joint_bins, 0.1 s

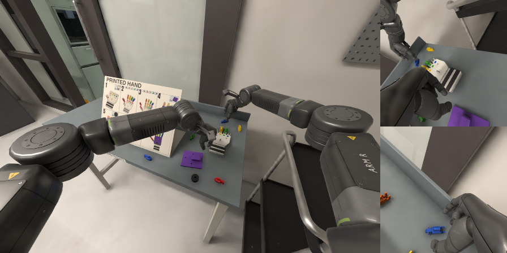R joints 106 44 -111 54 94 -44 34, 713 -399 53, 7 18 -98, 95 -30 1, 40, tips 15 9 124, 15 85 126, 6 44 74, -10 40 66, -22 39 60. L joints 99 -1 -91 75 85 -53 12, 496 -195 59, -1 1 -100, -40 92 1, 5, tips 15 -32 125, 15 -61 126, 6 -44 74, -10 -40 66, -21 -40 60. Torso joints 213. Base. Head -14 32. Camera 143 -24 471, 76 -20 -62, -24 -97 3

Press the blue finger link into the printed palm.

123 126 138 120 138 124 88 107 128 128 128 128 128 128 128 128 128 128 128 128 128 128 128 125 124 127 122 127 130 125 14 128 128 128 128 128 128 128 128 128 128 128 128 128 128 128 128 128 128 128 128 128
